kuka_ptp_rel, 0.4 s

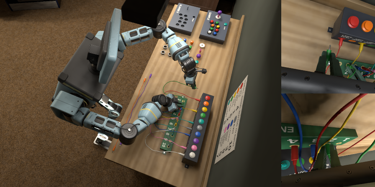R joints 110 5 -100 83 -145 50 70, 617 129 44, 66 42 -62, -54 84 0, 11. L joints 134 40 -109 84 -89 64 -134, 658 248 125, 37 -7 -93, 0 -100 7, 11. Torso joints 400. Base. Camera 611 -593 1396, -18 45 -87, 93 36 -1

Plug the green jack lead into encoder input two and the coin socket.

R: PTP_REL {A1 -0.11, A2 -0.29, A3 0.08, A4 -0.31, A5 0.02, A6 0.45, A7 0.18}
R: GRIP(25.9)
L: PTP_REL {A1 -0.10, A2 -0.02, A3 -0.02, A4 -0.07, A5 0.00, A6 -0.06, A7 -0.04}
L: GRIP(0.5)
